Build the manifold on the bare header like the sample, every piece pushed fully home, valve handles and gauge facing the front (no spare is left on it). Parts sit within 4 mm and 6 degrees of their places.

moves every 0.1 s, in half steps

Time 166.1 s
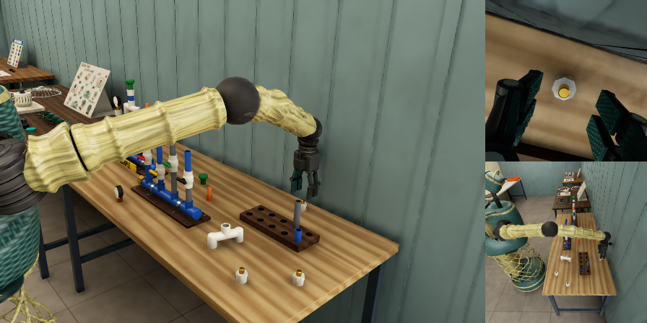C521 R557660597500600500567500426060e496557503

hold
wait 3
R498496501
hold
hold
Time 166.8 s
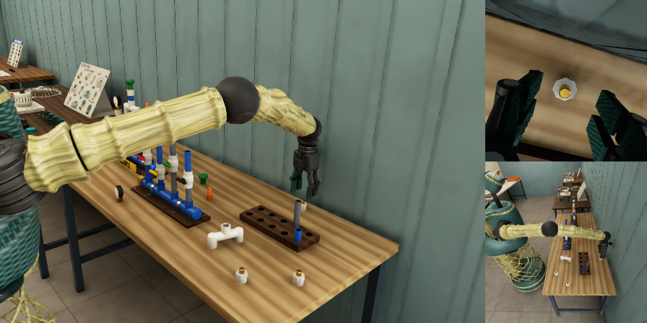C521 R557659597500600500567500426060e495557503

hold
R498516501500500500487
R498532504
R498548504e505532507
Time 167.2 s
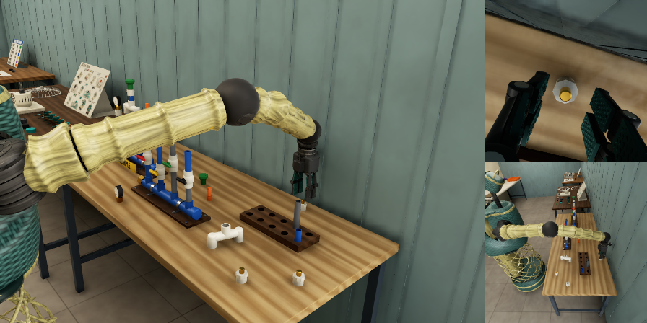C521 R557663597500600500567500426047e496559504

R498556501
R499546498
R500526500
R498508501
